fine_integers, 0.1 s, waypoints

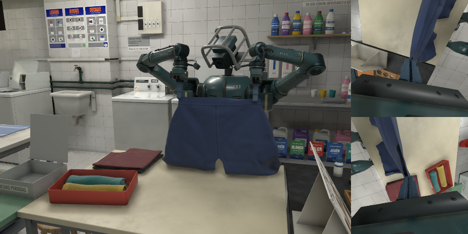R 431 -163 1185, 22 1 -98, 98 -1 22, 2. L 432 177 1182, 22 0 -98, -98 0 -22, 3. Base. Camera 1777 251 1397, -93 -30 -22, -30 95 -2
43132,-16349,118534,21179,21042,2452,192,43190,17691,118233,-21087,21010,-2392,345,0,0,0

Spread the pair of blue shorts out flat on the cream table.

45351,-16510,116430,20941,20777,2988,88,45409,17776,115999,-20853,20733,-2877,0,-85,12,-1
